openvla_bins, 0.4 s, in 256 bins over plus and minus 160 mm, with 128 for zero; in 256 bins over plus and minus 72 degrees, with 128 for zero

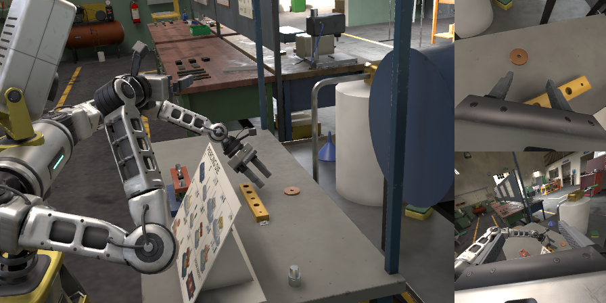R -142 -164 1072, 33 -31 89, 94 8 -32, 110. L 117 87 1511, 70 71 0, -37 37 -86, 68. Base. Camera 703, -9 -93 -37

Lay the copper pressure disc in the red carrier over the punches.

128 128 128 128 128 128 255 182 136 136 125 104 117 157 128 128 128
